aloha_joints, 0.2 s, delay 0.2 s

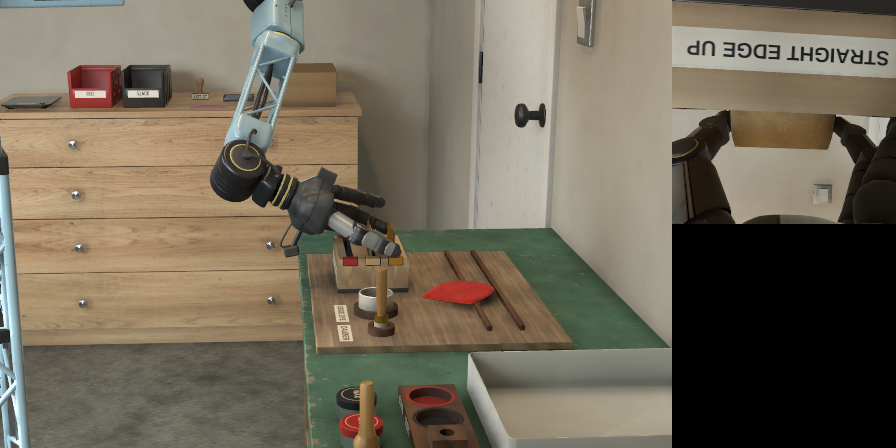R joints -16 104 -33 118 18 -87 -40, 574 -270 91, 85 -30 -43, 34 94 0, 121, tips 0 -73 176, 30 125 157, 0 71 178, -30 123 158. Torso joints 830. Camera -202 -1860 569, 38 89 -25, 92 -40 0
[-0.287, 1.818, -0.578, 2.061, 0.322, -1.521, -0.693, 0.79, 0.000, -0.073, 0.176, 0.030, 0.125, 0.157, 0.000, 0.071, 0.178, -0.030, 0.123, 0.158, 0.830]

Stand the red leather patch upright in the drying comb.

[-0.288, 1.756, -0.614, 2.141, 0.273, -1.537, -0.650, 0.76, 0.000, -0.071, 0.176, 0.030, 0.124, 0.158, 0.000, 0.068, 0.178, -0.030, 0.124, 0.157, 0.830]
